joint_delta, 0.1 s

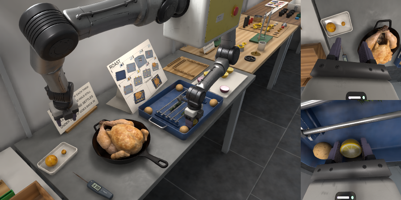R joints -6 16 -91 95 -6 -79 91, -13 6 27, 0 0 -100, 3 -100 0, 51. L joints 19 95 -77 112 48 -19 34, 266 533 230, 30 -6 -95, -22 -98 -1, 50. Torso joints 583. Base. Camera -490 858 875, 54 -60 -60, -74 -67 0

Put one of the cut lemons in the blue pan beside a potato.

R500500500499500501500509 B500500500
